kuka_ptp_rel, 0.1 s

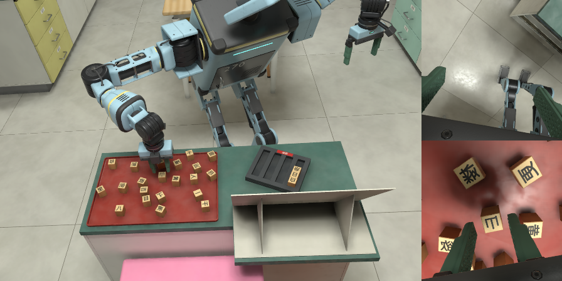R joints 127 91 -100 116 -92 85 -133, 391 -483 62, -1 0 -100, 37 93 0, 40. L joints 16 129 34 117 128 -83 42, 413 312 282, 0 0 -100, 0 -100 0, 110. Torso joints 310. Base. Camera 1286 -592 1056, -67 23 -71, 40 91 -8

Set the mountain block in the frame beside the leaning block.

R: PTP_REL {A1 -0.73, A2 -0.28, A3 -0.35, A4 -0.53, A5 -0.39, A6 -1.04, A7 -0.20}
L: PTP_REL {A1 0.08, A2 -0.05, A3 -0.01, A4 0.06, A5 -0.01, A6 -0.02, A7 0.03}
